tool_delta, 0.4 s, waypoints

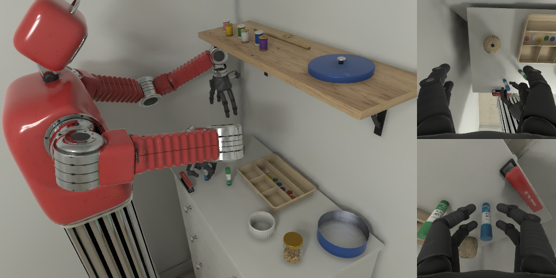R -107 846 1038, 11 94 32, -95 0 32, 36, tips 18 -26 147, 18 26 147, -18 26 147, -18 -26 147. L -4 649 1228, 0 100 0, 44 0 -90, 126, tips 18 74 147, 18 -74 147, -18 -74 147, -18 74 147. Camera 902, -6 55 83, 99 10 0

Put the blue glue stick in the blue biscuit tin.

R501500503500500501500t500499500i500501500m500501500r500499500 L500500500500500500500
